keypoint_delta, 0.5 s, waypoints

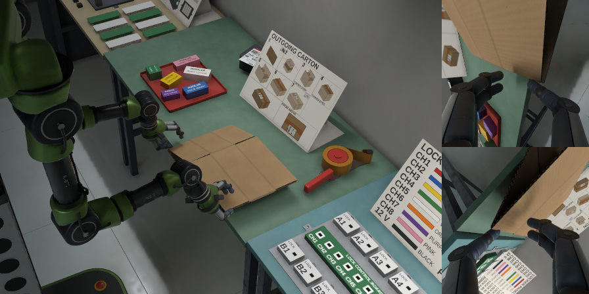R 42 1407 1227, 54 65 54, -12 -57 81, 45, tips 0 -34 146, 12 28 147, -12 28 147. L -156 1479 1584, 57 74 35, -64 67 -38, 39, tips 0 29 145, 12 -28 146, -12 -28 146. Base. Camera 1513, 1 69 72, 100 -1 0

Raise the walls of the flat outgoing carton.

R476428540495491517499506491t500515498i500501499m500501499 L499507494535490452513491492t500502501i500500500m500500500 B500500500
